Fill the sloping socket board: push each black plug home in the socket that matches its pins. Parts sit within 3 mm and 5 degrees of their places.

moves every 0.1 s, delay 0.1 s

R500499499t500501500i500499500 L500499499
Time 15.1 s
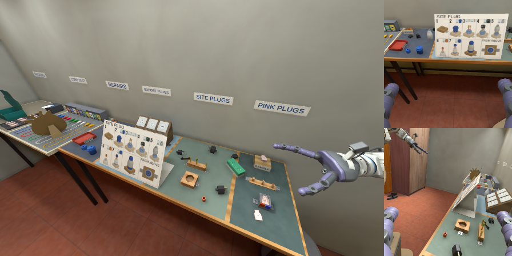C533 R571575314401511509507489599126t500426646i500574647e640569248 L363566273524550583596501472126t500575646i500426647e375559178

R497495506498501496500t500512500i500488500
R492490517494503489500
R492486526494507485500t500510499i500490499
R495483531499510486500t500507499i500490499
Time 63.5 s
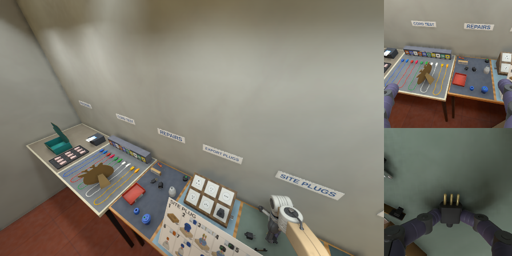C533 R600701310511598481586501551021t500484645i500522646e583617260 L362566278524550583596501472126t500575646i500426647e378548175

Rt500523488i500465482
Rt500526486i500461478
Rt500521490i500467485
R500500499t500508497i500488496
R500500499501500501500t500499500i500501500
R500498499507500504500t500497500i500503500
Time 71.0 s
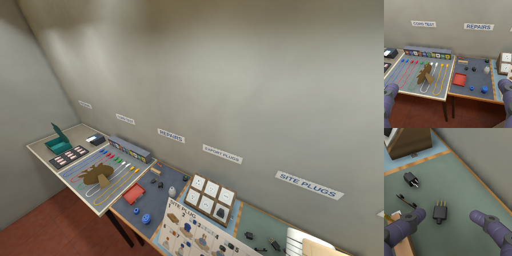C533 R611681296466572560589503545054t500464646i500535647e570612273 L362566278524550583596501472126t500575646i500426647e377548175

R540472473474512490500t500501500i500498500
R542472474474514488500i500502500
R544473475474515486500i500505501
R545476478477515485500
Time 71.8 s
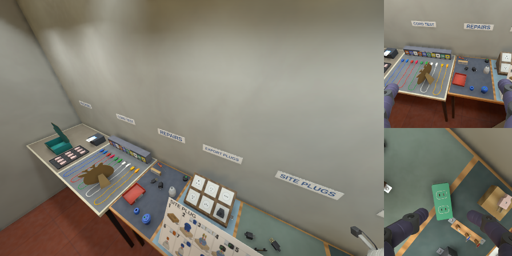C532 R646664279514599508598485510050t500466646i500533647e583620240 L362566278524550583596501472126t500575646i500426647e377548176

R501500538513512476500
R479502543518507483500e499498483
R465503543520503490500
R460503540519501494500
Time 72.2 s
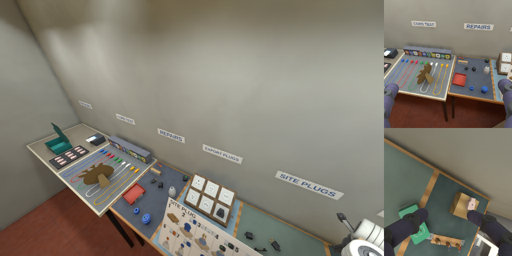C532 R649664293547587514588454489050t500466646i500533647e589618228 L362566278524550583596501472126t500575646i500426647e377548176

R457502537518500497500
R456502534517498499500e472504500
R453501533516496501500
R453501530514494503500
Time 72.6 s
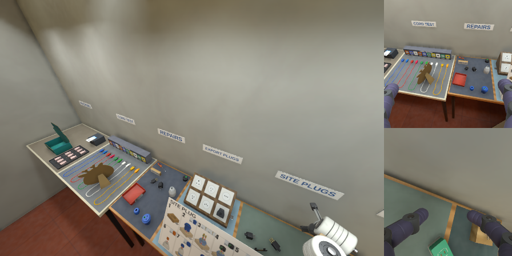C533 R632665309552578535585454477050t500466646i500533647e579620229 L362566278524550583596501472126t500575646i500426647e378548175

R452500528513493506500
R451500526513491508500
R451499523512489509500
R450498520511488510500
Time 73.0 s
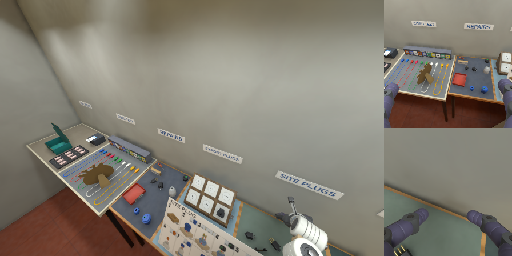C533 R609665322540572556591466478050t500466646i500533647e567619226 L362566278524550583596500472126t500575646i500426647e378548175

R449498518510486512500e499497488
R449498516509484513500
R451498514507483514500
R453497512506483514500
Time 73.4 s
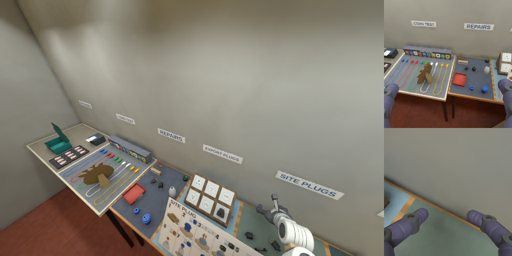C533 R587664331516568571598484493050t500466646i500533647e567619222 L363566278524550583596501472126t500575646i500426647e378548175

R463498508504486512500
R473499505503489510500
R487500502
R496499500500497502500
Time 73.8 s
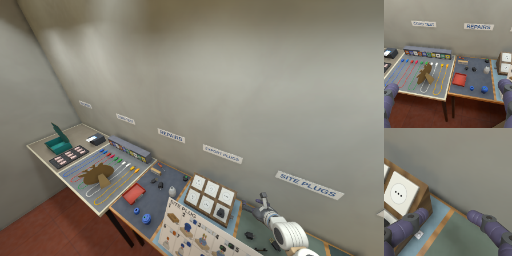C533 R572663334495565576600498508050t500466646i500533647e569619223 L363566278524550583596501472126t500575646i500426647e378548175

hold
hold
R502500500
hold
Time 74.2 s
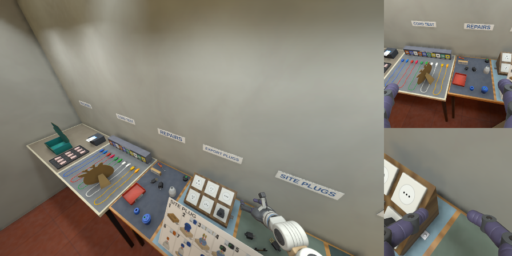C533 R571663334492565576599500511050t500466646i500533647e570619223 L362566278524550583596501472126t500575646i500426647e378548175

R506502496500499500500
R513507488500496500500
R523513479501492501500
R531517473501490501500
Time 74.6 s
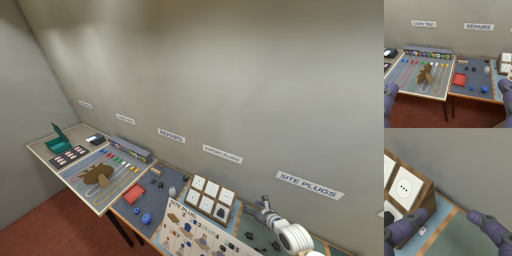C533 R574665331489565575599500514050t500466646i500533647e573619222 L363566278524550583596500472126t500575646i500426647e378548175

R535519469501489501500
R536521467501488500500
R536521467501487501500
R537522467501487501500
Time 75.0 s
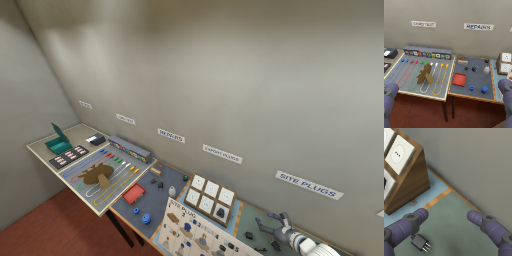C532 R589675317475563573595500532050t500466646i500533647e593613215 L362566278524550583596501472126t500575646i500426647e378548176

R535521469501488501500
R534520470501489500500
R529517474501490500500
R522512481501492500500
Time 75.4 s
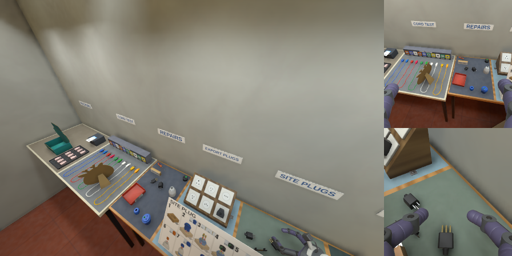C532 R602683304463562569588500547050t500466646i500533647e606608217 L362566278524550583596501472126t500575646i500426647e377548176

R514507488500495500500
R506503495
hold
hold
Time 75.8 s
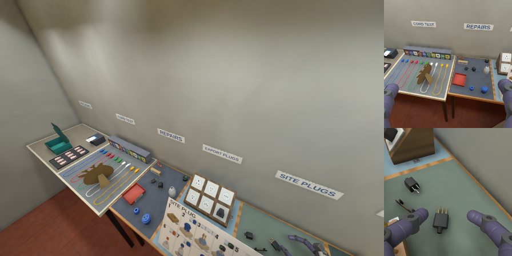C532 R606685301460562568586500551050t500466646i500533647e610606219 L362566278524550583596501472126t500575646i500426647e377548176

hold
hold
hold
R500499501
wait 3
R496495502501502492500t500494500i500506500
R493491504501504482500
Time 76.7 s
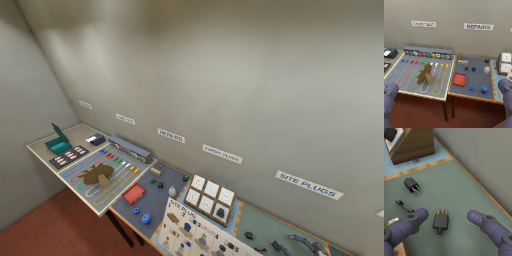C532 R606685301460562568586500551050t500466646i500533647e610606219 L362566278524550583596501472126t500575646i500426647e377548176

R491486505500507472500i500505500
R494484507500509466500
R502485509497512465500
R511490509492515468500
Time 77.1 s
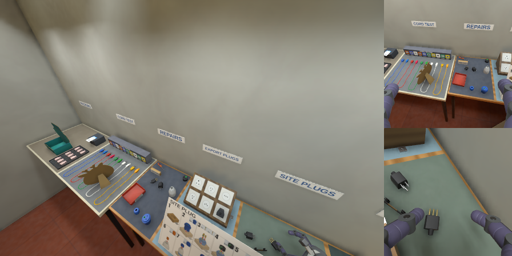C532 R604681304489570570584469544061t500460646i500538647e596608207 L362566278524550583596501472126t500575646i500426647e377548176

R519497507484520478500
R520504504478523490500
R507508502474518504500
R492509500471511514500
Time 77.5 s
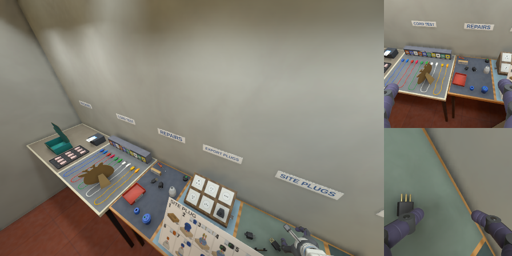C532 R612679306530583547582452531062t500460646i500539647e578617217 L363566278524550583596501472126t500575646i500426647e378548176

R485508498471504518500
R481507499472498519500
R481506499477495517500
R486504500484496513500
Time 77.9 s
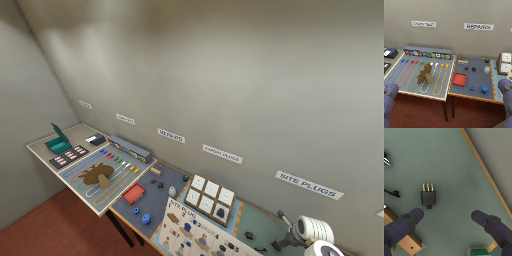C533 R604683304509599511591487540062t500460646i500539647e573621237 L362566278524550583596501472126t500575646i500426647e378548175

R493502500491497507500
hold
hold
hold
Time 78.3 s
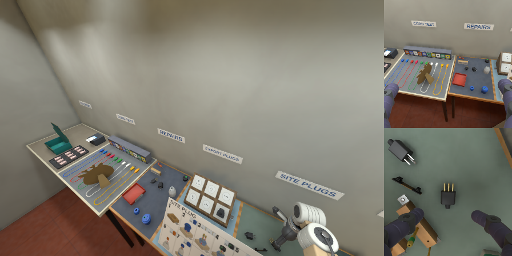C533 R601684303500600500590500544062t500460646i500539647e573621242 L362566278524550583596501472126t500575646i500426647e378548175

R501512500t500505500i500495500
R501525499
R502532499t500505500i500495500
R502531499t500505500i500495500
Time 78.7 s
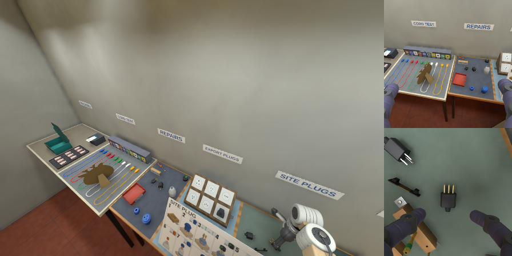C533 R601689304500600500590500544055t500464646i500536647e574621243 L362566278524550583596500472126t500575646i500426647e378548175

R501526499t500505500i500495500
R500518499t500505500i500495500
R501509499t500504500i500495500
Rt500505500i500495500
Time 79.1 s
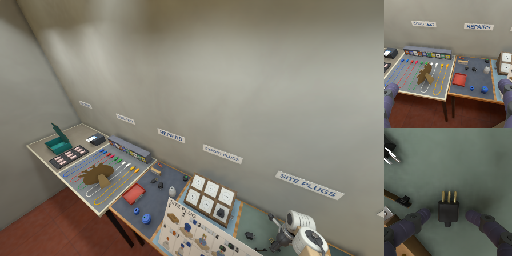C533 R601701303500600500590500544043t500470646i500530647e575620245 L362566278524550583596500472126t500575646i500426647e378548175

Rt500504500i500495500
Rt500504500i500495500
Rt500504500i500495500
Rt500504500i500495500
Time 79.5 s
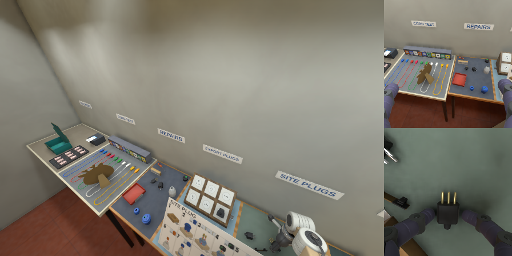C533 R601701303500600500590500544033t500476646i500525647e575620245 L362566278524550583596501472126t500575646i500426647e378548175

R500500500t500504500i500495500
Rt500504500i500495500
Rt500501500i500498499
Rt500513495i500479492
Rt500525488i500462480
Rt500532483i500455472
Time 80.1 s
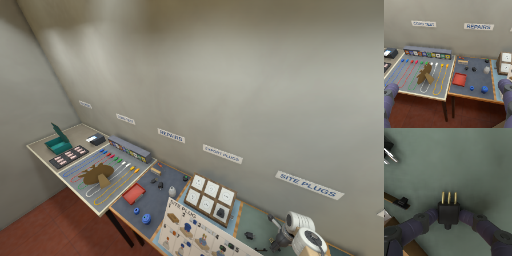C533 R601701303500600500590500544022t500481645i500519646e575620245 L362566278524550583596501472126t500575646i500426647e378548175

Rt500531483
Rt500531483i500456472
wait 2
R500486500
R499472503
R491466515500499500500
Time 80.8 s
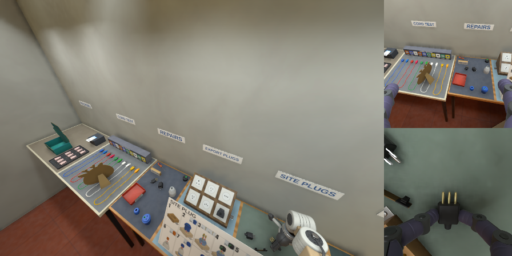C533 R601697304500600500590500544021t500481645i500519646e575620244 L362566278524550583596501472126t500575646i500426647e378548175

R483469528500498500500
R476481540499497500500
R473493546499496501500
R474505545500497501500
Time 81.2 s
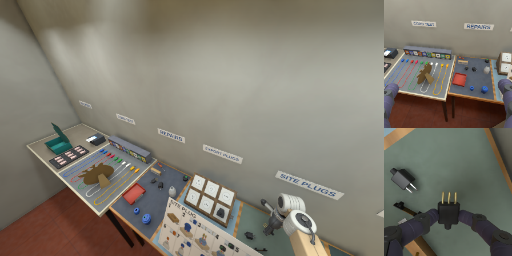C533 R592688319501600499588500548021t500481645i500519646e576619254 L362566278524550583596500472126t500575646i500426647e378548175

R477513540501497501500
R485523525501498500500
R491529513
R497525504
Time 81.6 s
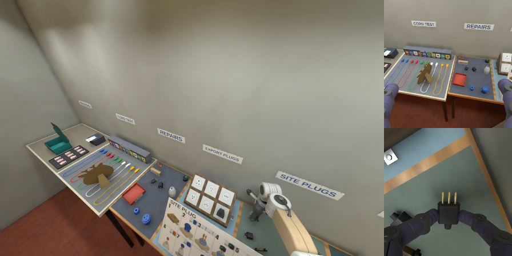C533 R584697330501600499586500550021t500481645i500519646e575615267 L362566277524550583596500472126t500575646i500426647e378548175

R500516501
R501508499
hold
hold
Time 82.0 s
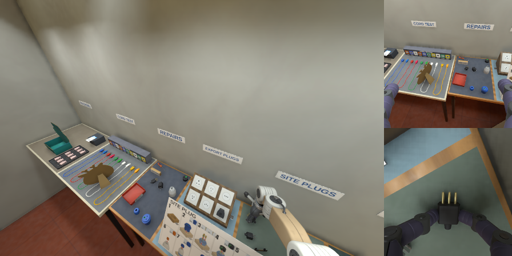C533 R584701331501600500586500550021t500481645i500519646e575614270 L362566277524550583596501472126t500575646i500426647e378548175

Rt500524489i500465482
R501499500501500501500t500508497i500487496
R501498499507500505500t500499500i500501500
R501497498514500509500t500497500i500503500
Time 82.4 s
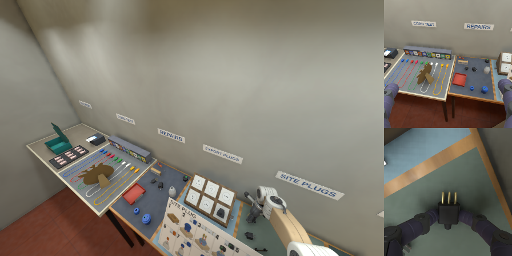C533 R584701331498600504586500550024t500480645i500521646e575615267 L362566278524550583596500472126t500575646i500426647e378548175

R502496496520500512500t500496500i500504500
R504496495525500514500t500490500i500509500
R506499495527500515500
R505502494527500516500t500494501
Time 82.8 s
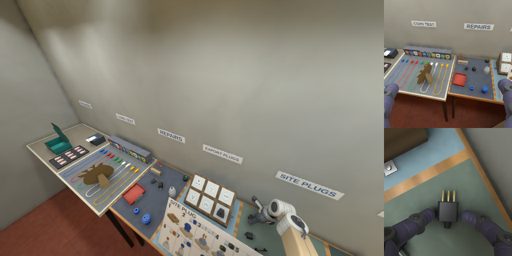C533 R584700331482594530586500551038t500472645i500527646e570618258 L362566277524550583596501472126t500575646i500426647e378548175

R503504496527500516500i500502500
R502505496526500515500
R502503497521500513500
R502502498516500510500
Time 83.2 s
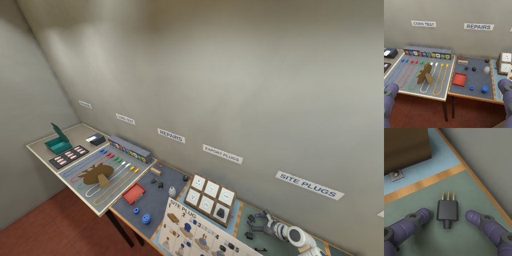C533 R585701330463569563586500550045t500469646i500531646e579618256 L362566278524550583596501472126t500575646i500426647e378548175

R502500499509500506500
hold
hold
hold
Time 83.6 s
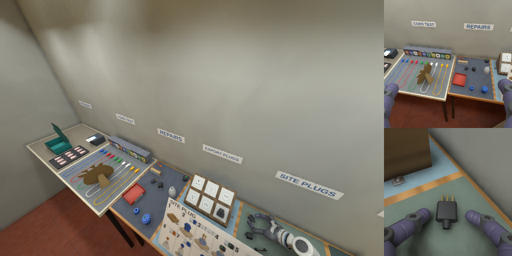C533 R585701330460561568586500550045t500469646i500531646e587617257 L362566278524550583596501472126t500575646i500426647e377548175

hold
hold
R501500499
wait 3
R499500501t500505500i500495500
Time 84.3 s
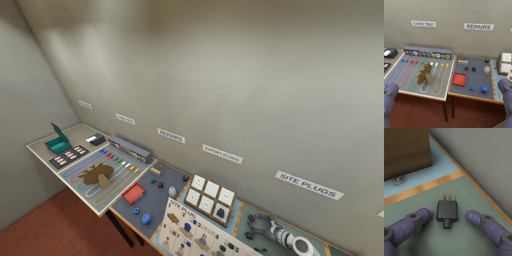C533 R585701330460562568586501550045t500469646i500531646e587617257 L362566278524550583596501472126t500575646i500426647e378548175

R498501502
R498500502t500505500i500495500
Rt500505500i500495500
Rt500505500i500495500
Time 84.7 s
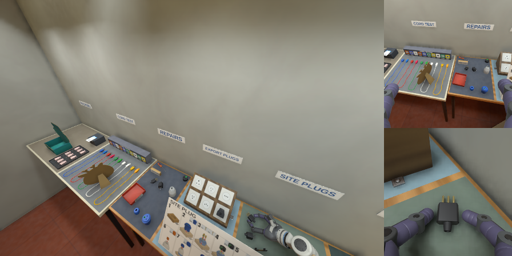C533 R584701331460562568586501551034t500474646i500525646e587616258 L362566278524550583596501472126t500575646i500426647e378548175

Rt500505500i500495500
Rt500506500i500496500
Rt500506500i500495500
Rt500507497i500491497
Rt500519492i500473488
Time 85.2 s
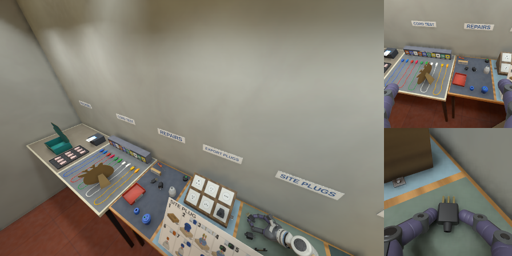C533 R584701331460562568586501551026t500479647i500521647e587617258 L362566278524550583596500472126t500575646i500426647e378548175

Rt500529484i500458475
Rt500530484i500458474
Ri500458474
Rt500530483i500456472
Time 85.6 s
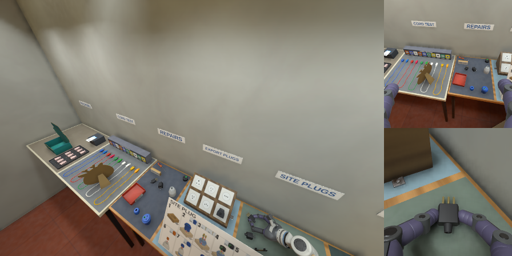C533 R584701331460562568586500551021t500481645i500519646e587617258 L362566278524550583596500472126t500575646i500426647e378548175

hold
Rt500530484
hold
R501500500e507498499
Re512497499
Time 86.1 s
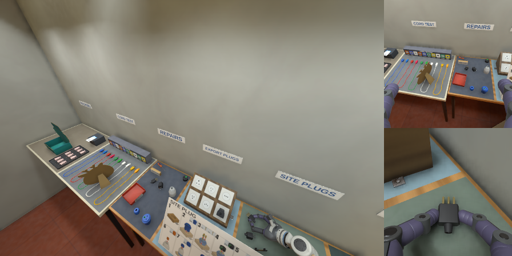C533 R584701331460562568586500550021t500482645i500519646e588616258 L362566278524550583596500472126t500575646i500426647e378548175

R501500499500500500500e513497499
Re511497499
hold
Re507499498
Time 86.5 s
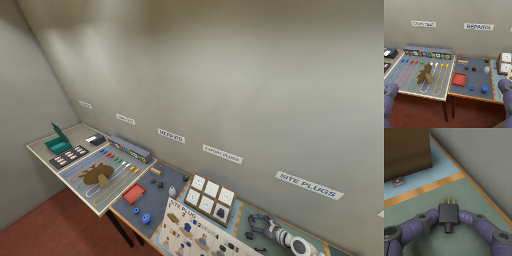C533 R584702331460562568586500551021t500482645i500519646e592615257 L362566278524550583596501472126t500575646i500426647e378548175

hold
Re507499496
R500492500
R500478499e491509469
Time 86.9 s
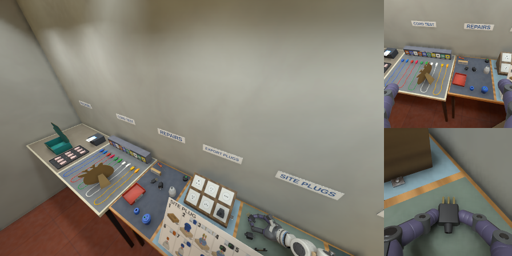C533 R584701331460562568586500551021t500482645i500519646e593616254 L362566278524550583596501472126t500575646i500426647e377548175

R497463500499501501500t500527486i500459475e483511460
R493453500498502500500t500521491i500466483
R486448501495505498500i500467483
R479448502492508497500t500524489i500463479
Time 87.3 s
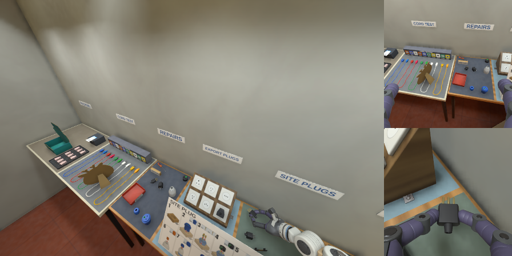C533 R582686331462564567587501549021t500481645i500519646e587619242 L362566278524550583596501472126t500575646i500426647e377548175

R473450503489511497500t500527486i500459475
R469450505487513497500t500530484i500456472
R467453507485517497500
R464456510483521497500
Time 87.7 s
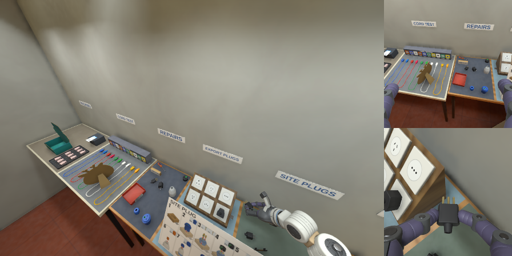C533 R571666332476576560594504533021t500481645i500519646e572621236 L362566278524550583596501472126t500575646i500426647e378548175

R462463511481524498500
R460475509480526500500
R464490506479528501500
R471503507480530501500
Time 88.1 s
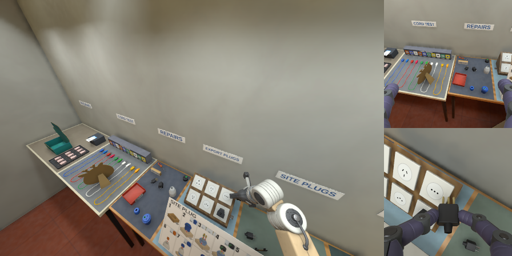C533 R554654336498592538599506491021t500481645i500519646e572620251 L363566278524550583596501472126t500575646i500426647e378548175

R473512510480530501500
R477520511481528502500
R485523512483522504500
R498521513487512505500
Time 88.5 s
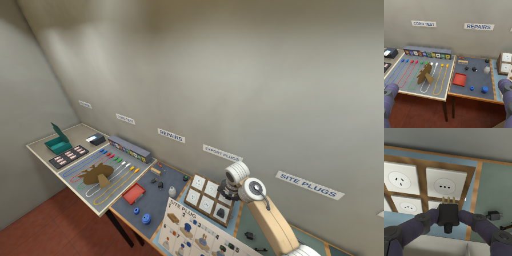C533 R546661339506599514590500456021t500481645i500519646e568615267 L363566278524550583596500472126t500575646i500426647e378548175

R504516510491504505500
R503507504496500503500
hold
R501499499t500528486i500458474
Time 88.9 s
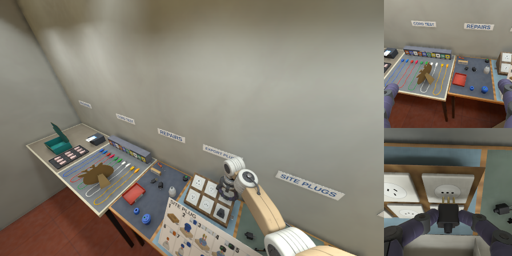C533 R546667342502600502587499450021t500481645i500519646e563610275 L363566277524550583596501472126t500575646i500426647e378548175

Rt500522490i500465481
R502500500t500516493i500472487
R502501502t500513496i500478491
R502502503499500501500
